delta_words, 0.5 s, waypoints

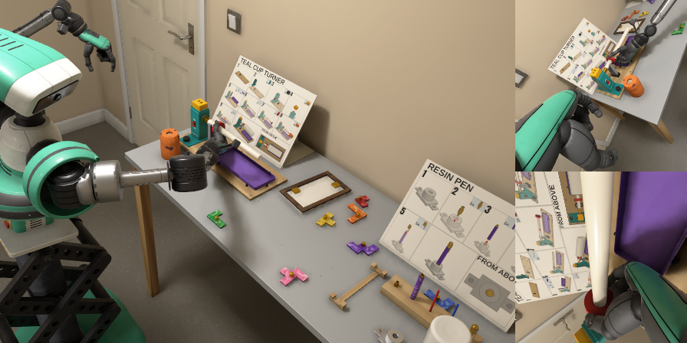R -85 955 1497, -15 -28 95, 40 86 32, 27, tips 19 19 124, 13 78 124, 6 45 63, -10 43 56, -22 42 51. L -500 755 1536, -1 100 -1, -99 -1 -11, 37, tips 15 -11 124, 15 -82 125, 6 -43 74, -10 -40 66, -21 -39 59. Base. Camera 1068, 4 61 79, 100 -6 0

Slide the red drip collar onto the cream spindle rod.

R left 2 down 2 near 2 tipaway 0 open 9t500492500i502508500m500499502r500499501l500499501 L right 0 open 1t500501500i500500500m500500499r500500499l500500500 B500500500
